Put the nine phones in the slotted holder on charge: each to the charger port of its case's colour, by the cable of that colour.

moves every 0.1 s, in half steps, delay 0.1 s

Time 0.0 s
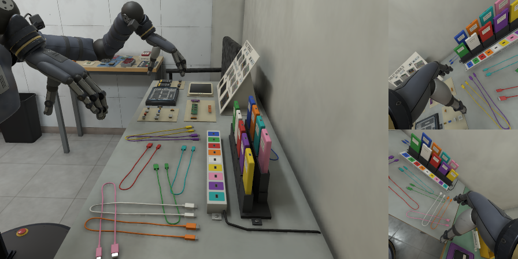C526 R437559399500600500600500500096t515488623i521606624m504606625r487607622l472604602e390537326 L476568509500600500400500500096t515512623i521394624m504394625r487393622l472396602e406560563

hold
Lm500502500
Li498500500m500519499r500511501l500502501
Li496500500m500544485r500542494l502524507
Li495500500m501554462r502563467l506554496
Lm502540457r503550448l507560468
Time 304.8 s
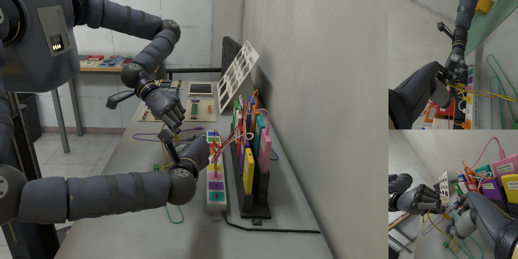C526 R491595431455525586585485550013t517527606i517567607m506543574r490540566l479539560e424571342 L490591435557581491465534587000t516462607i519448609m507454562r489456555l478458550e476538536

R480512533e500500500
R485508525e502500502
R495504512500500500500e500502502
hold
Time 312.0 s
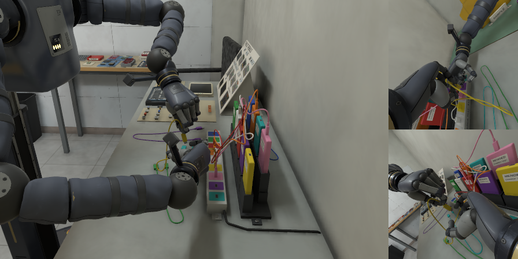C526 R495597425454525585586488550030t515517612i515579613m506544568r490540561l478540555e427569342 L498586427524596485456524587000t517462607i519448609m507455563r490457556l478458551e482521531

R530492420481494479500t499493505i500505505r500500502l501499504 L556458455495444514500
R517488407474492469500t501498501m500500503r500500502 L554464459495442514500
R503482400470488464500r500500502e493448452 L556470463495442514500
R489478400466488460500r500500502 L558476467495440514500
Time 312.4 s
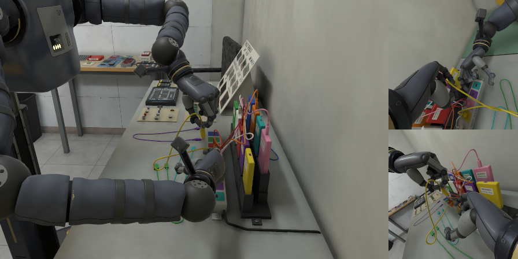C526 R501596406456545578581481556044t514507620i515587621m506544574r490540564l479539559e428561335 L510578418518598490424521562000t517462607i519448609m507455563r490457556l478458551e485521516

R479476405466488460500r500500502 L563482471497440514500e504494422
R475476409466486460500 L569488472497442514500
R473478411464486458500 L571492474497446512500
R471480411464486458500 L571502478495452510500e490524426
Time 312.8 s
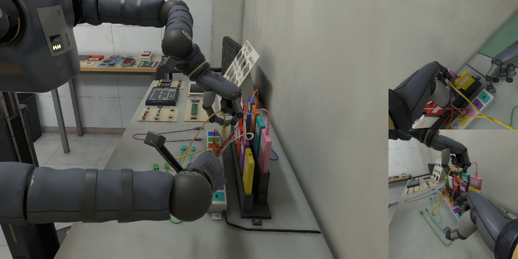C526 R497592385468574559568475569044t515507620i515587621m506544574r490540566l479539559e420549324 L524574411511599494403512523000t517462607i519448609m507455563r490457556l478458551e485521499

R471478409466488460500 L561512483496464508500e487532439
R471478405468488462500 L544524490498480504500
R473480409470488466500 L526526495500492500500
R474482417476490471500 L512522497
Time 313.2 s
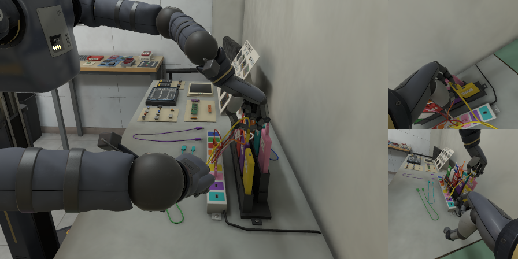C526 R492589364489593535554476581044t515507620i515587621m506544574r490540566l479539559e408536316 L535578408506600494400506501000t517462607i519448609m507455563r490457556l478458551e482526489

R480486433483494479500 L504516500500500500500
R485490451489496489500 L500510500
R492496470494498494500 L500506500
R497498488
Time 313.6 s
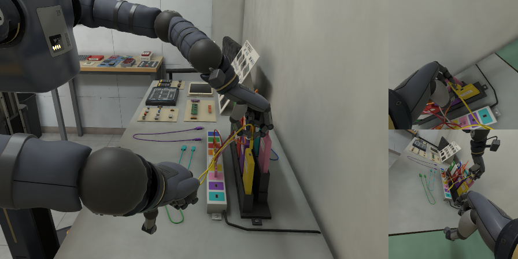C526 R488586351501597524547478585044t515507620i515587621m506544574r490540566l479539559e403528314 L536581408506600494400506500000t517462607i519448609m507455563r490457556l478458551e482527488

hold
hold
hold
L500504502502494500500
L500510504506490502500
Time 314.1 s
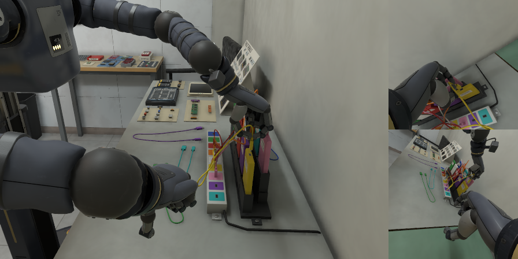C526 R488586350501597524547479586044t515507620i515587621m506544574r490540566l479539559e402528314 L536581408506600494400506500000t517462607i519448609m507455563r490457556l478458551e482528488

L498512502
L498512500
L500510500500498500500
L500510502
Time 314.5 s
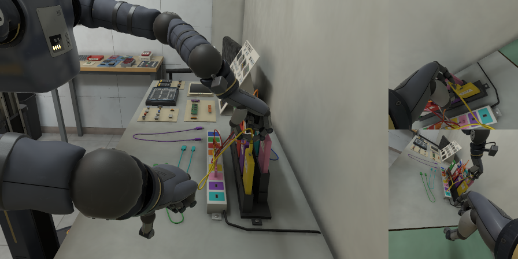C526 R488586350501597524547479586044t515507620i515587621m506544574r490540566l479539559e402528314 L536583408506600497400506496000t517462607i519448609m507455563r490457556l478458551e481529485

L498514500
L498518500
hold
hold
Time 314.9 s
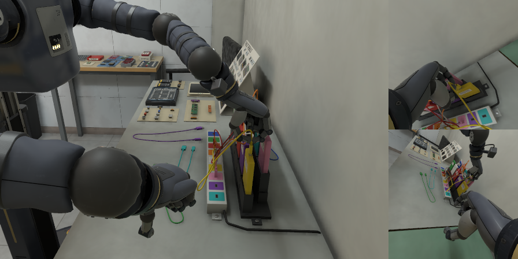C526 R488586350501597524547479586044t515507620i515587621m506544574r490540566l479539559e402528314 L535584408506600496400506495000t517462606i519447608m507455563r490457556l478458551e481529485

hold
hold
L498520500
L498524500
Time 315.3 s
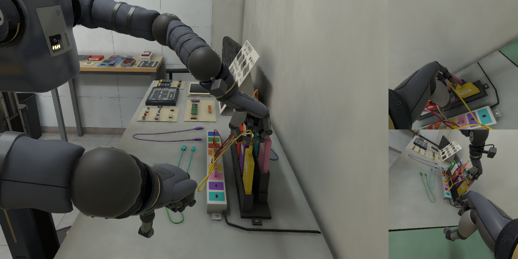C526 R488586350501597524547479586044t515507620i515587621m506544574r490540566l479539559e402528314 L535584408506600496400506495000t517462606i519447608m507455563r490457556l478458551e481529485

L498528500
L498532500
hold
hold
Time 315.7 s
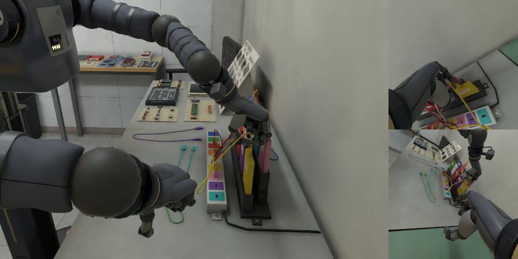C526 R488586350501597523547479586044t515507620i515587621m506544574r490540566l479539559e402528314 L535586408507600496400506495000t517462606i519447608m507455563r490457556l478458551e481530485

hold
L500518500t504476483i506523481
L500514500t503482489i504516488m500500502r500501502l500500501
Lt501497497i500501496m500501504r500503506l501503503
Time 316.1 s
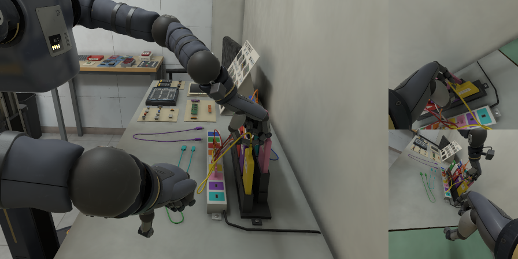C526 R488586350501597524547479586044t515507620i515587621m506544574r490540566l479539559e402528314 L535586408506600496400506495000t517462606i519447608m507455563r490457556l478458551e481530485

Lt501507502i499489500m500501509r500502508l501502507
L498508500t500510501i498488500m500501505r500501507
L500500500t500512503i498488502l500500504
L500490504m500500502r500500502
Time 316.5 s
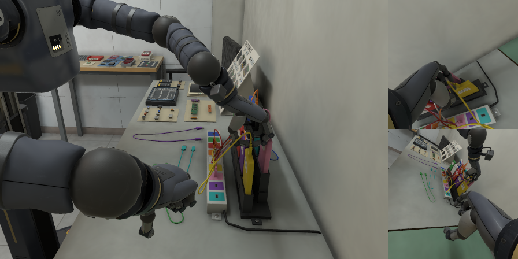C526 R488586350501597524547479586044t515507620i515587621m506544574r490540566l479539559e402528314 L535587408506600497400506496009t517470606i518438607m507456570r490459565l479461558e481531485

L502476506t500501500i499494501m499500504l500500501
L499462510
L493454512i500500501e509470520
L483446517t500499500i500503500m500500501
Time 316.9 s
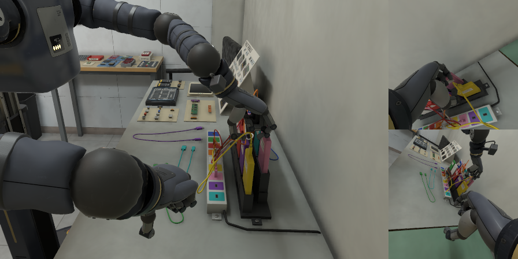C526 R488586350501597524547479586044t515507620i515587621m506544574r490540566l479539559e402528314 L534580410506600497400506495013t517472606i517432608m506456574r490459566l478461559e482527488

L475446523500504500500
L464464544502514502500
L455484566502528502500
L448496583502544502500e507492626
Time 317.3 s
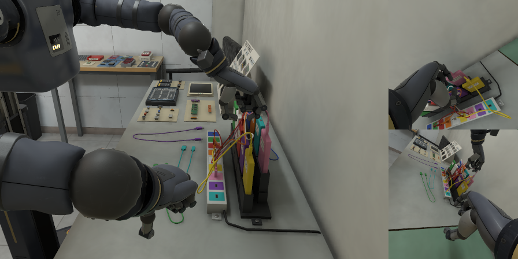C526 R488587350501597524547478586044t515507620i515587621m506544574r490540566l479539559e402528314 L527572418505600497400506506011t517471606i517434608m506457574r490459566l478461559e485523502

L445498589502554502500
L444498587504560502500
L446498581504562502500
L450500579502564504500
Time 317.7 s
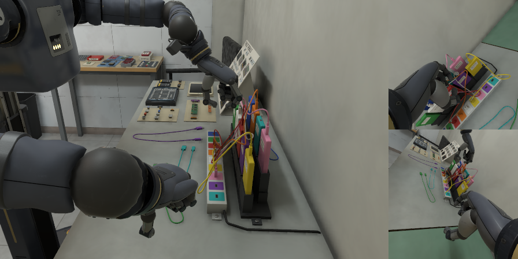C526 R488586350501597524547479586044t515507620i515587621m506544574r490540566l479539559e402528314 L516571436504600498411505546011t517471606i517435608m506457574r490459566l478461559e482522530

L456502580502564504500e458488610
L462510584502562502500e451488603
L469518590502562502500e445492597
L479530597502560502500e442500585
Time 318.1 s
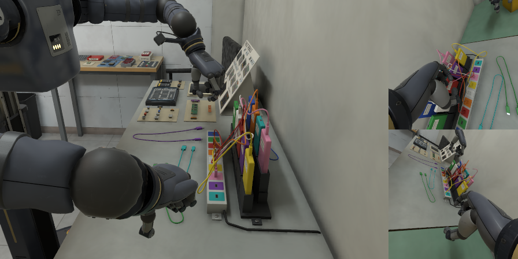C526 R488586350501597524547479586044t515507620i515587621m506544574r490540566l479539559e402528314 L507573454502600499440502580011t517471606i517435608m506457574r490459566l478461559e472520552

L491540603502554502500e442508575
L502550610502538502500e440512569
L504556614502520502500e439514561
L504558616500508502500
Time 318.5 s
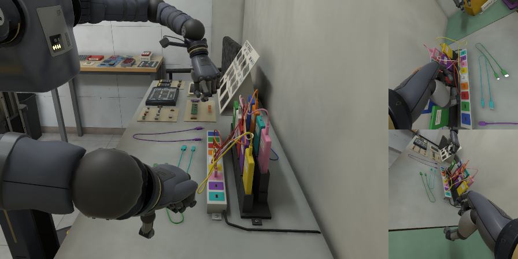C526 R488586350501597524547479586044t515507620i515587621m506544574r490540566l479539559e402528314 L507583477500600500465500594011t517471606i517435608m506457574r490459566l478461559e459522567

L504558616500504500500
L506558618
L506558616
L504560614
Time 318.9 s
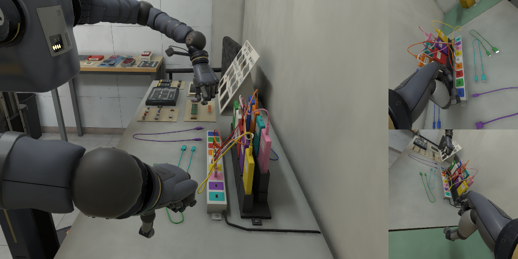C526 R488586350501597524547479586044t515507620i515587621m506544574r490540566l479539559e402528314 L507595502500600499466501594011t517471606i517435608m506457574r490459566l478461559e446526577

L504564608
L501568590e475512511
L499568564e490514503
L500560538
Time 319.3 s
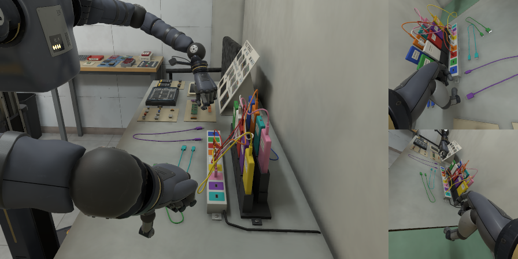C526 R488586350501597524547479586044t515507620i515587621m506544574r490540566l479539559e402528314 L508609521500600499467501594011t517471606i517435608m506457574r490459566l478461559e440529580

L499548518
L498530508
L498518504
hold
